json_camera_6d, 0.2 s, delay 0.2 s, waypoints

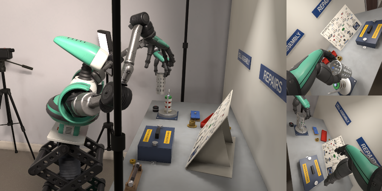R 65 -139 1232, -1 96 27, 86 -13 49, 96, tips 15 -12 123, 21 106 124, 4 106 125, -13 107 122, -28 104 102. L 108 -128 1642, -2 96 27, -77 -19 61, 50, tips 15 -13 124, 24 -77 125, 6 -77 125, -10 -42 56, -22 -42 51. Base. Camera 629, 1 -96 -28
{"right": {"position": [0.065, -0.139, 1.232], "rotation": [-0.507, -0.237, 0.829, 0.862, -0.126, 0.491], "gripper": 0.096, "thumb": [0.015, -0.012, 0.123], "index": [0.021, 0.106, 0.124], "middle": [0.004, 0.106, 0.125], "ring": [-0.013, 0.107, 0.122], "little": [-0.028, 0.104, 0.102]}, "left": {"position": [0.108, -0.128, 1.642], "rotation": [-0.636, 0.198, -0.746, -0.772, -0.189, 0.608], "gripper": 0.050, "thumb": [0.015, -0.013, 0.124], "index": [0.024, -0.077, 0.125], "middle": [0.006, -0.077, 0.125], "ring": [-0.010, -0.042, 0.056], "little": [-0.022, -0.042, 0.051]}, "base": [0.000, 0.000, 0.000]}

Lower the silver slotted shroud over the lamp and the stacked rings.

{"right": {"position": [0.065, -0.139, 1.232], "rotation": [-0.499, -0.241, 0.832, 0.867, -0.123, 0.484], "gripper": 0.096, "thumb": [0.015, -0.012, 0.123], "index": [0.021, 0.106, 0.124], "middle": [0.004, 0.106, 0.125], "ring": [-0.013, 0.107, 0.122], "little": [-0.028, 0.104, 0.102]}, "left": {"position": [0.156, -0.173, 1.715], "rotation": [-0.628, 0.206, -0.750, -0.778, -0.187, 0.600], "gripper": 0.035, "thumb": [0.016, -0.022, 0.123], "index": [0.024, -0.073, 0.125], "middle": [0.006, -0.072, 0.124], "ring": [-0.010, -0.042, 0.056], "little": [-0.021, -0.041, 0.052]}, "base": [0.000, 0.000, 0.001]}
